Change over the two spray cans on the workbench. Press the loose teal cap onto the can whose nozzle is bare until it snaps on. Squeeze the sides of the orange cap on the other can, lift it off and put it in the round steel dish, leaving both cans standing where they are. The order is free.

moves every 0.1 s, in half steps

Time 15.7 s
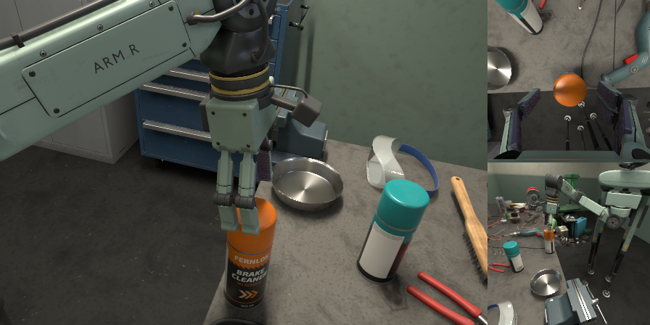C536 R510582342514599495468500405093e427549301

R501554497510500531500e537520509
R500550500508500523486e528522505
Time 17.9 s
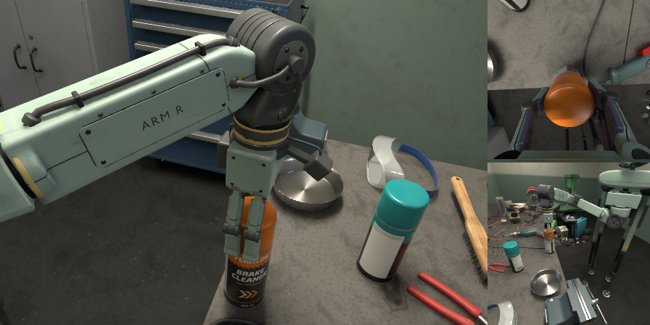C536 R510594342500600499468499405064e433555302

R499518503
R499510503
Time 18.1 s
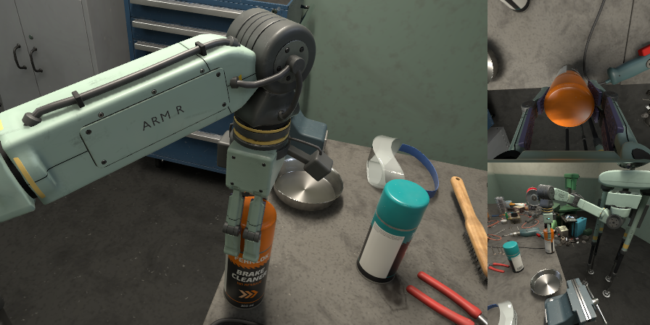C536 R510594342500600499468499405064e433555302

R499500503
R501486502e499490503
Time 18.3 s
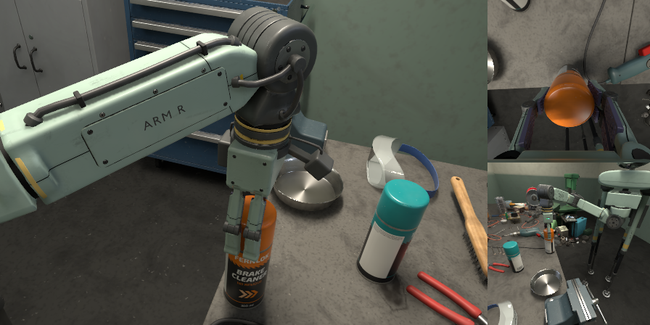C536 R510593342500600500468500405064e433555302

R500472500
R500456500
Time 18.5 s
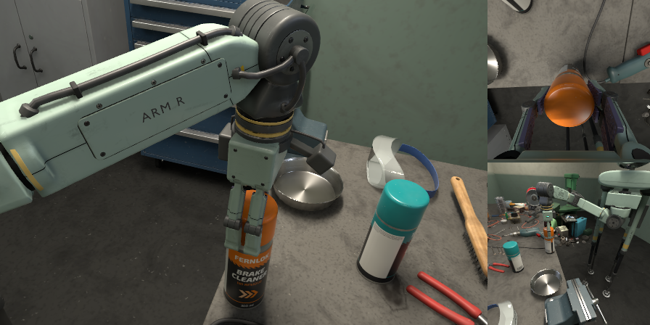C536 R510590342500600500468500405064e433553302

R498450501
R500454500
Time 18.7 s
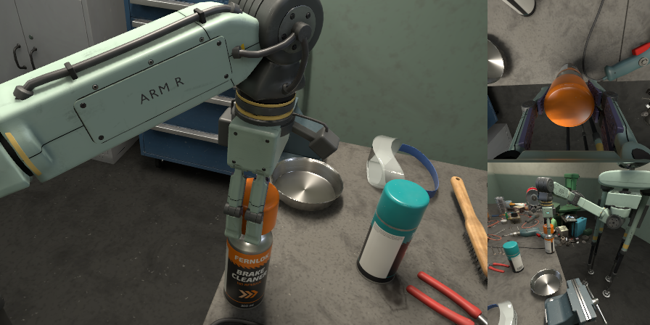C536 R510585342500600500468500405064e433551303

R500466500e502478508
R500480500
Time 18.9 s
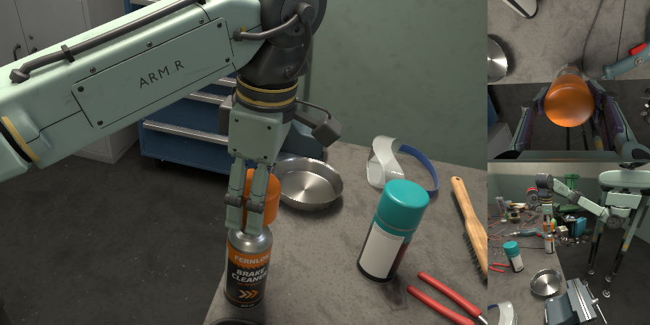C536 R510581342500600500468500405064e434549304

R500494500
hold
hold
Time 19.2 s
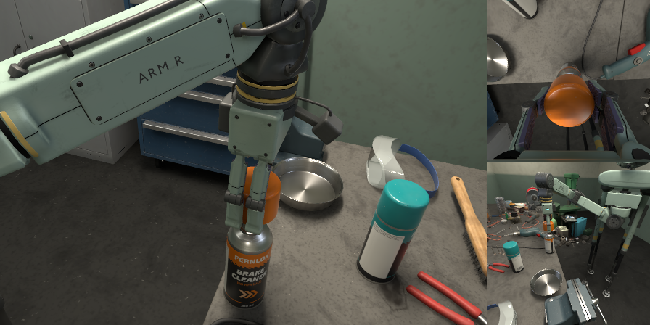C536 R510581342500600500468500405064e433548304

R513502525500494500500
R527502554500490500500
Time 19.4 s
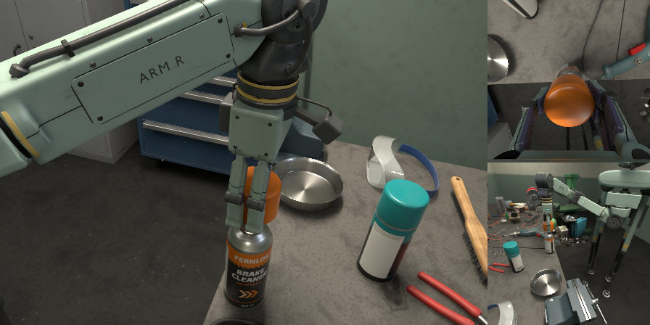C536 R511581343500600501469501405064e435549305

R541504580498486501500e560492538
R546504589499484498500e563490545
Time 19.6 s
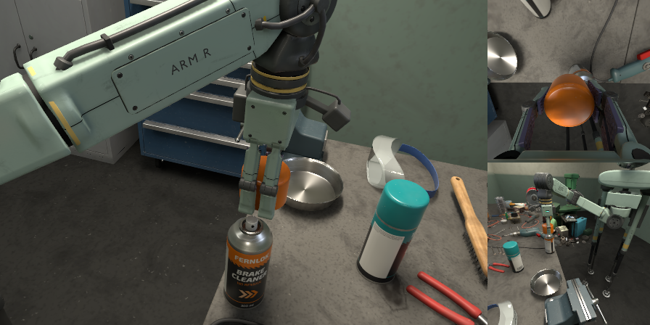C536 R515582351499600500473500404064e441548308

R547502595499482498500e567494552
R548506597502480499500e569498556
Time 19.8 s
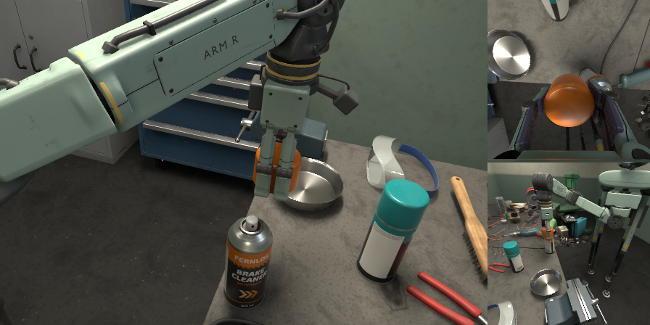C536 R520582361500600500479500402064e448547314

R551510597502480499500e570500562
R550514596502482499500e567504564
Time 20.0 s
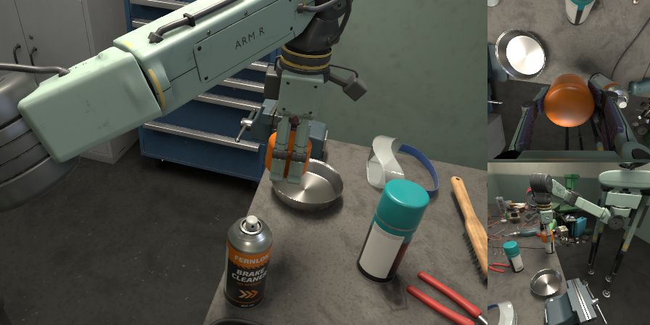C536 R525583371499600500487500401064e455547320

R547518595499482498500e562506567
R547526595499482498500e557512567
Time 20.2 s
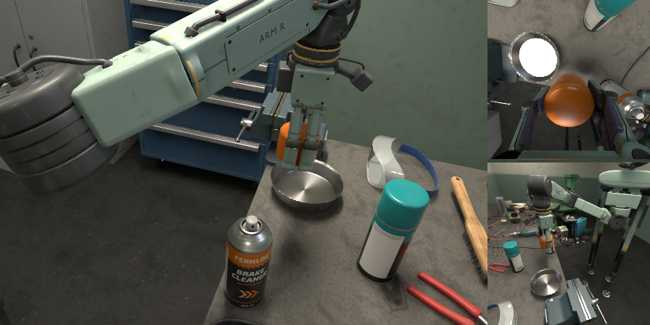C536 R530584381499600500493500400064e462547327

R546534589501482497500e554518566
R542544582502482499500e551524563
